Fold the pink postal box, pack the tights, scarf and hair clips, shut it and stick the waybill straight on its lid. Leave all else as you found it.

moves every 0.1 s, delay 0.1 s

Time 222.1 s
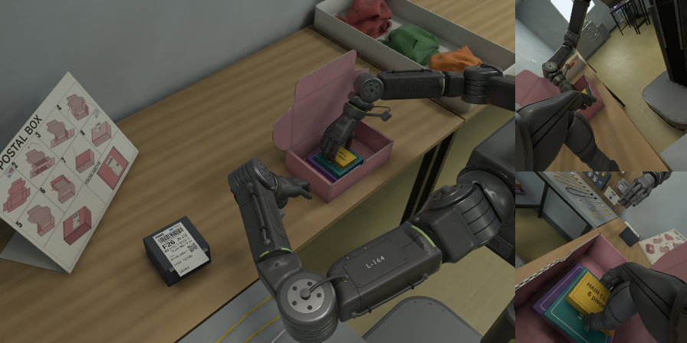C548 R560757500500600500426500433050t513508605i518570606m503570606r489570602l477565592e650709516 L520732432503600504425505434080t512525595i517396597m503396596r489396593l476400576e523690347

R502498499t500499500i500502500m500502500r500502500l500503500 L498484521512481494500
R502486499t500499500i500502500m500502500r500503500l500503500 L497483522513480494500
R502473500t500496500i500505500m500505500r500505500l500506500e499485507 L498483522513480494500
R501461500t500491500i500510500m500510500r500510500l501509499 L498483522513480494500
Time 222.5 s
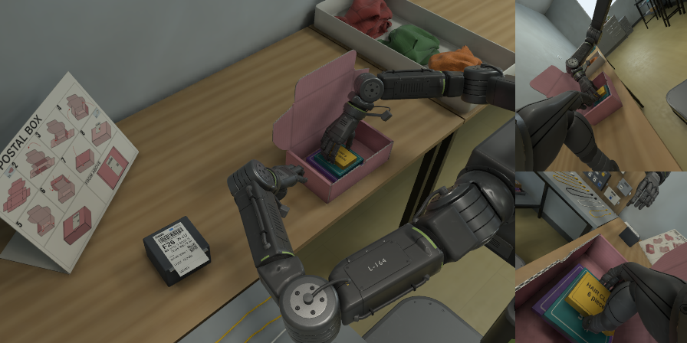C548 R560755500500600500426500433055t513505605i518573606m503573606r489573602l477569592e650707517 L519728439508598517441519422080t512525595i517396597m503396596r489395593l476400576e524688345

R501457500t500491500i500510500m500509500r500510500l501510498 L498484522513480494500
R502454502499505503500i499505499m500505499r500505500l500507498 L497484522513480494500
R502453505498511507500t500499500i499499500l500505498 L498484522513480494500
R503452507497516511500 L498484522513480494500
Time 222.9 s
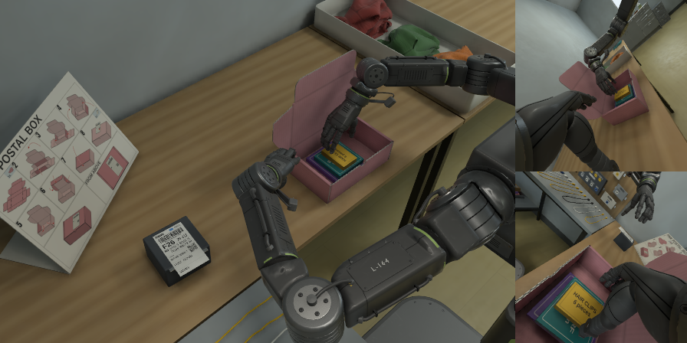C548 R560741500498600500424498435073t513496605i518583606m503582605r489582602l477580590e652701520 L517722447509594533461533414080t512525595i517396597m503396596r489395593l476400576e524686343

R504452508496518513500l500502499 L499484522512480494500
R504452508496519513500 L498484522512480494500
R503452508496519513500 L498485522513480494500
R503452508496519513500 L496486522513480495500
